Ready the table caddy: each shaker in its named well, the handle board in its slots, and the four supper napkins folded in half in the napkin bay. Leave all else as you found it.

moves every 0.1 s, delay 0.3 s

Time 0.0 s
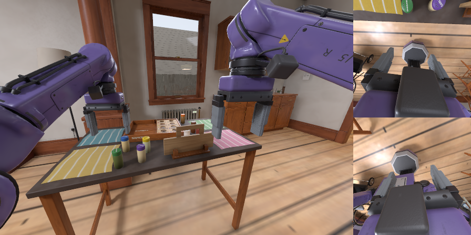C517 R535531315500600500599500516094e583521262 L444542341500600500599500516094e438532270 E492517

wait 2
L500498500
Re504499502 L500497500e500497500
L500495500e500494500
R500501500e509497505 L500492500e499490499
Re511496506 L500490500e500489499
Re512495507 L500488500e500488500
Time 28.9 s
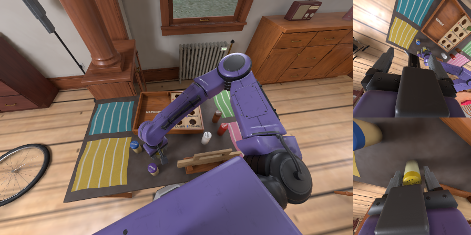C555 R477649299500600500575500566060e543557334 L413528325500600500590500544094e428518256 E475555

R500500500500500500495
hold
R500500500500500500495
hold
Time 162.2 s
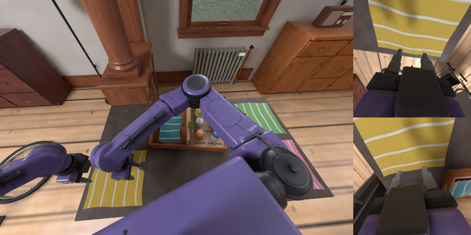C555 R450644275501600500494500600052e515571325 L405644272500600500507500400052e374549206 E475555

R500522500 L501522500
R500517500 L500517500
R501514500 L500514500e498507505
R501510500 L500510500
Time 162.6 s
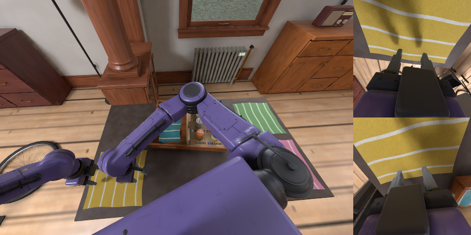C555 R450654275500600500494500600052e514577324 L405654271500600499507499400052e373551211 E475555

R500508500 L500507500
L500505500
hold
hold
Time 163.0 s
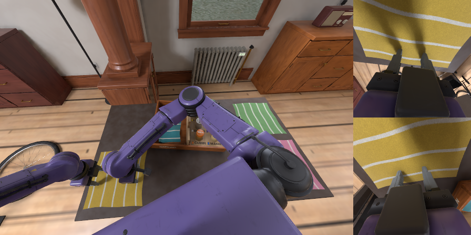C555 R450659275500600500494500600052e513580324 L405659271500600499507499400052e373553213 E475555

hold
R500503500500500500497 L500502500500500500497
hold
R500503500500500500497
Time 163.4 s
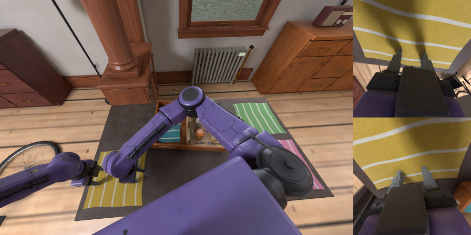C555 R450660275500600500494500600052e513581324 L405660272500600500507500400052e372554214 E475555

L500502500500500500497
R500503501500500500497
L500502500500500500497
R500503501500500500497
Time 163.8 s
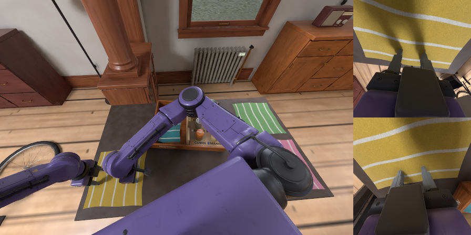C555 R450660275500600500494500600048e513581324 L405660272500600500507500400047e372554214 E475555

L500502500500500499497
R500503501500500500497
L500502500500500500497
R500503501500500500497
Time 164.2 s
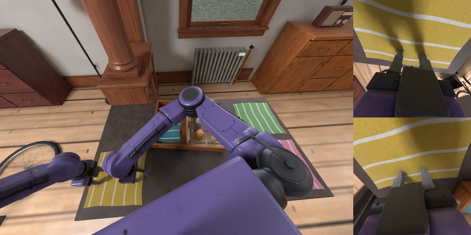C555 R450660275500600500494500600044e513581324 L405660272500600500507500400043e372554214 E475555

L499502500500500500497
R500503501500500500497
L499502501500500500497
R500503500500500500497
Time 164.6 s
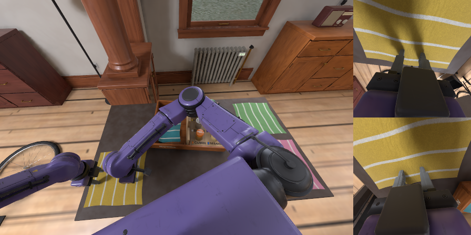C555 R450660275500600500494500600041e513581324 L405660272500600500506500400039e372554214 E475555

L499502501500500500497
R500503501500500500497
L499502500500500500497
R500503501500500500497
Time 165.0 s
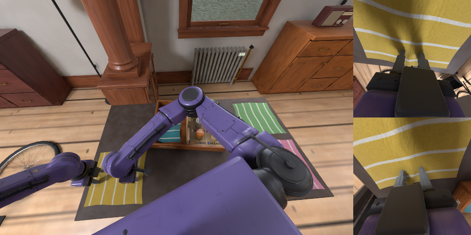C555 R450660275500600500494500600037e513581324 L405660272500600500506500400034e372554214 E475555

L500502500500500500497
R500503501500500500497
L500502500500500500497
R500503501500500500497
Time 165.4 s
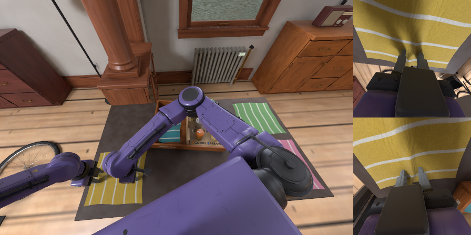C555 R450660275500600500494500600033e513581324 L405660272500600500506500400030e372554214 E475555

L499502500500500500497
R500503501500500500497
L499502501500500500497
R500503500500500500497
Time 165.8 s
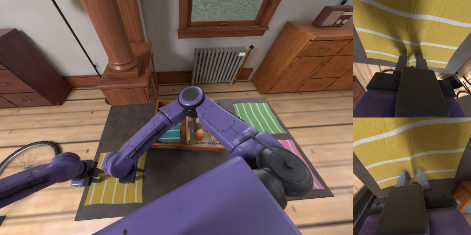C555 R450660275500600500494500600029e513581324 L405660272500600500506500400025e372554214 E475555

L499502501500500500497
R500503500500500500497
L499502500500500500497
R500503501500500500497
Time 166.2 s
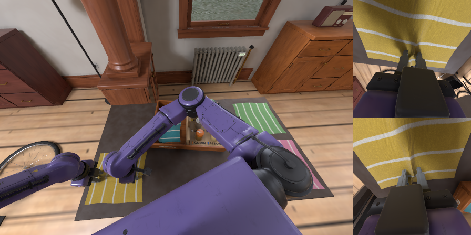C555 R450660275500600500494500600025e513581324 L405660272500600500506500400021e372554214 E475555

L499502500500500500497
R500503501500500500497
L499502501500500500497
R500503501500499500497
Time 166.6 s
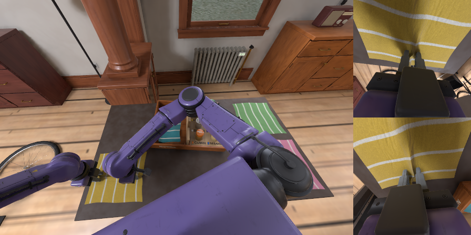C555 R450660275500600500494500600021e513581324 L405660272500600500506500400017e372554214 E475555

L499502501500499500497
R500503501500500500497
L499502500500500500497
R500503501500500500497
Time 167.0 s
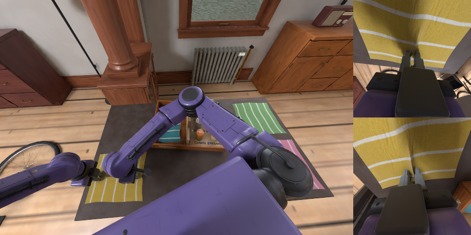C555 R450660275500600500494500600018e513581324 L405660272500600500506500400013e372554214 E475555

L499502500500500500497
R500503501500500500497
L499502500499500500497
R500503501500500500497
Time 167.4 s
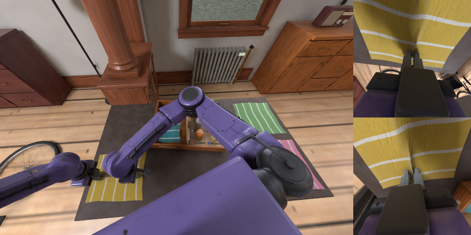C555 R450660275500600500494500600014e513581324 L405660272500600500506500400006e372554214 E475555

hold
R500503501500500500497
hold
L499502500500499500507
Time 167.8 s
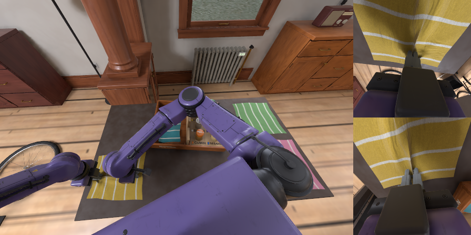C555 R450660275500600500494500600010e513581324 L405660272500600500506500400002e372554214 E475555

hold
hold
hold
hold
hold
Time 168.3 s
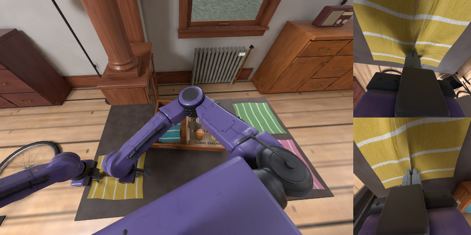C555 R449660275500600500494500600006e513580324 L405660272500600500507500400002e372554214 E475555

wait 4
R500499501501498500497 L499499500500500500504
R500495500 L500495500
R500489500 L500490500
R500483500e502492502 L500483500
R501477500 L500477500e502494489
R501473500500499500497 L500472500e502493485
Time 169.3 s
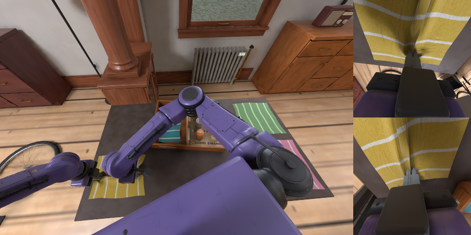C555 R450659275500600500493499600002e513579324 L406659271500600500507500400002e373553213 E475555

R501468500 L500468500e502493481
R500463500 L500464500e503492481
R500460500500500499504 L500460500e504491480
R500458500 L500458500e505490481
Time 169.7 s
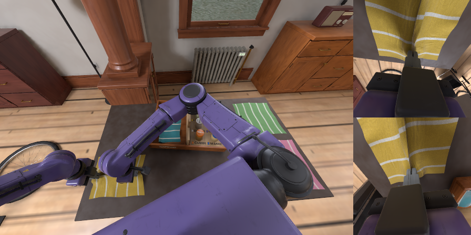C555 R450652275499600501492499600002e514576325 L405651271500600500507500400002e373551208 E475555

R501459499 L500458500e505491482
R501459499 L500459500e506490484
R500462499 L500462500e505492486
R500464500 L500464500e505493488
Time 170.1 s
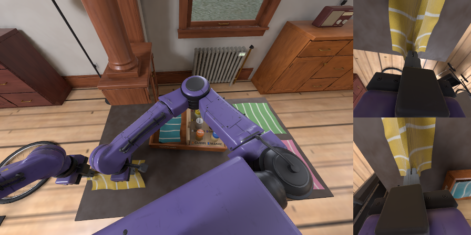C555 R450639275500600501492499600002e515569325 L406639272500600500507500400002e374549202 E475555

R500468500 L500468500e503498489
R500471500 L500471500e500505490
R501475500 L500475500e499508492
R501478500 L500478500e499508495
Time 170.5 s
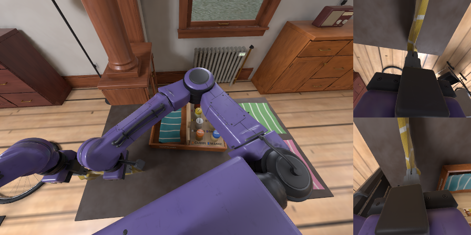C555 R450630275500600501492499600002e515563325 L406629272500600500507500400002e375547198 E475555

R500481500 L500482500e499506496
R500485500 L500485500e499505497
R500490500 L500490500e500503499
Le500502499
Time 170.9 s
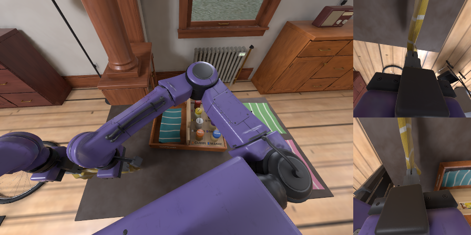C555 R450621274500600501492499600002e516558324 L406621272500600500506500400002e375549195 E475555

hold
hold
hold
hold
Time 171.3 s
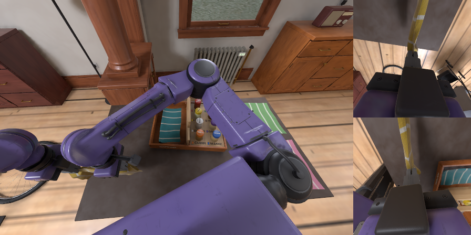C555 R450619274500600501492499600002e517556324 L406618272500600500506500400002e375550194 E475555

hold
hold
hold
hold
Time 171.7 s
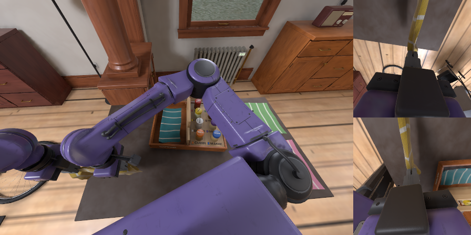C555 R450618274500600501492499600002e516556324 L406618272500600500507500400002e375550194 E475555

hold
R503499505499499500500 L502499502500498501500e500498504
R505498510499498500500 L504499504500496501500e500496508
R508497516499496500500 L507498507499494501500e499494512
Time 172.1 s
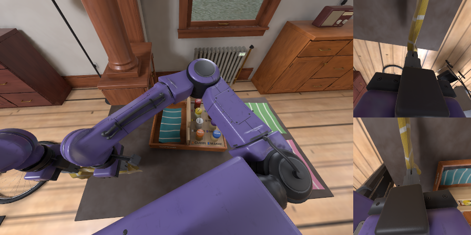C555 R450619274500600501492499600002e516556324 L406618272500600500506500400002e375550194 E475555

R510496520500494500500 L510497510500493500500
R512496525500492500500 L513496512500491500500
R514495529500490500500 L515495514500490500500
R516494534500488500500 L518494516500488500500
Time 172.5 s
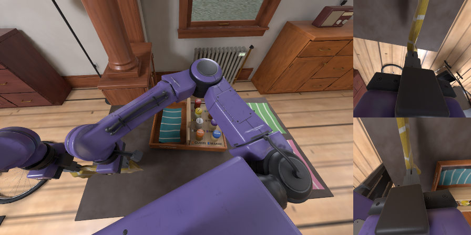C555 R451618277500600500490500599002e519557326 L407618273499600500510500401002e375549196 E475555

R517494538500486500500e530509513 L521494518500486500500
R519493543501484499500e532511513 L523493520500484500500
R519493547501483499500 L526492522500483500500
R521492551501482499500 L529492524501482500500
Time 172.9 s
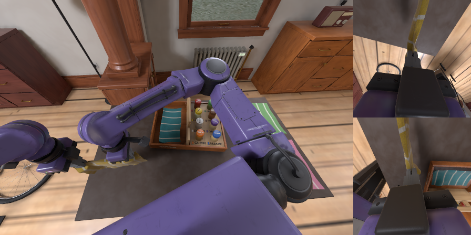C555 R455616287499600500478500598002e528558330 L412616278500600499523500403002e377541204 E475555

R521491554500481500500 L532491526501481500500
R522491555500480500500e537513508 L535491527501480500500e524473539
R522491556500479500500e535514506 L537491528500479500500e527475539
R522492556501479500500e532514505 L538492528500478500500e529477539
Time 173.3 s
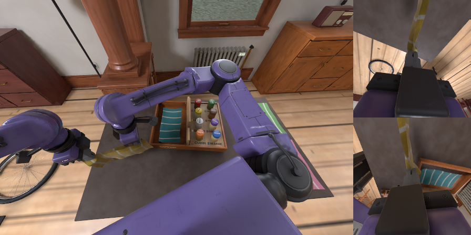C555 R460614300500600500463500593002e535561333 L419614283500600499537500407002e381534212 E475555

R523493555501479499500e530513503 L540493528500478500500e533478539
R524493553501479499500e528512502 L543493527500478500500e535480538
R525494550500479499500 L545494526500479499500
R526495549499479499500 L548495525500479499500
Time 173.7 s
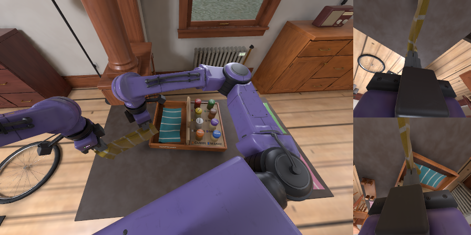C555 R466612316499600499444500583002e546565335 L429612292499600499556500417002e388526224 E475555

R526496547499479498500 L550496524499479498500
R527497545498479497500 L552498523498478497500
R528499542498479497500e517510499 L554499523498478497500
R529500540498479497500e514511499 L555500522498479496500
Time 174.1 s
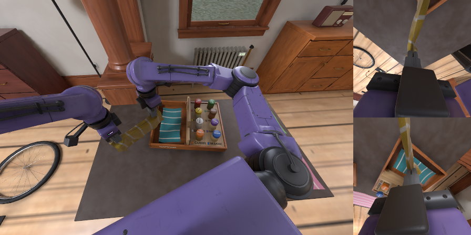C555 R474610334501600499425501567002e556569336 L444610301500600499575499433002e402519238 E475555

R529501538499479497500 L557500522499479496500
R530501537499480496500 L557501522499479496500e540502529
R529501535499480496500 L558501522499479496500e541505527
R529500533499480496500 L557502522499480496500e540507526
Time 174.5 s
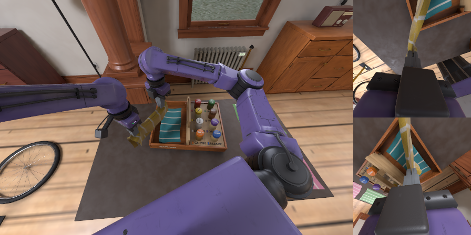C555 R481609345504600497414505551002e560571336 L458610307503600497586496449002e412518246 E475555

R528501532499481496500 L556502522499481496500e541508523
R526501530500482497500 L554501522500482496500e540509521
R524501527500482497500e509498498 L551501521500482497500e538510518
R521502524500482496500 L548502519500481497500e536510515
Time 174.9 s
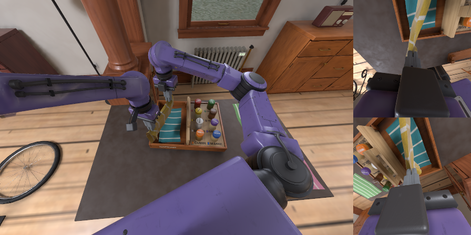C555 R491610357509600497405509530002e564574335 L477610315508600497595491470002e427519256 E475555

R518504521500482496500e505496499 L545504517500481496500
R518510517500486495500e506497499 L540510514500486495500
R520516513500492494500 L534516512500491493500
R520521509500496493500 L527522508500496492500
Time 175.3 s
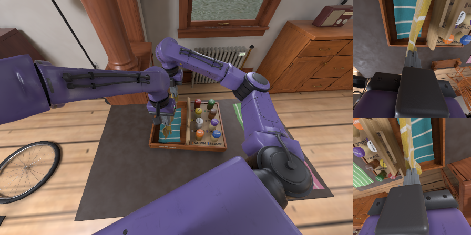C555 R496610364512599498402512514002e566574335 L490611320511599498598489486002e435521261 E475555

R518524505500499493500 L520524505500498492500
R514523502500500493500 L514524502500499493500
R512522500500500494500 L511522501500500494500
R509518499500500495500 L508518500500500495500
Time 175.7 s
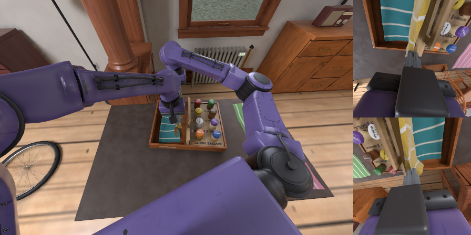C555 R502615368518598499402518504002e568573335 L500615324518598499598482496002e442526265 E475555

R508515499499500496500 L507515499500500496500
R505510499 L505510500500500497500
hold
R500502500500500499500 L501502500
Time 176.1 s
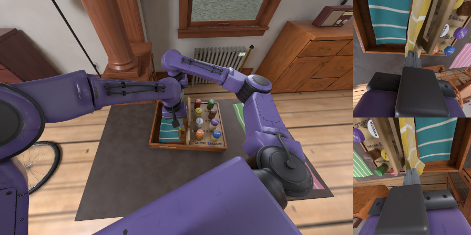C555 R506622368524597499403524504002e569576334 L504622324524597499597476497002e442530269 E475555

R500500500
hold
hold
hold
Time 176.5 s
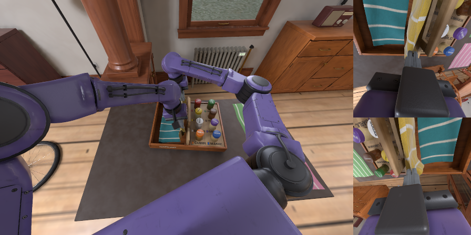C555 R507623368526597499403526504002e569576334 L505624324526597499597474497002e442531269 E475555

hold
hold
hold
hold
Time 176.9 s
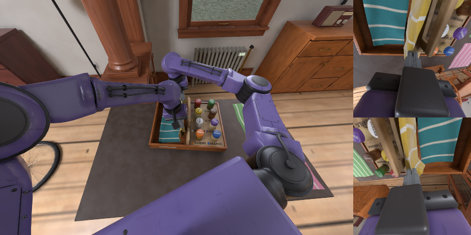C555 R507623368526597499404526504002e569576334 L505624324526597499597474497002e442531269 E475555

hold
hold
hold
hold
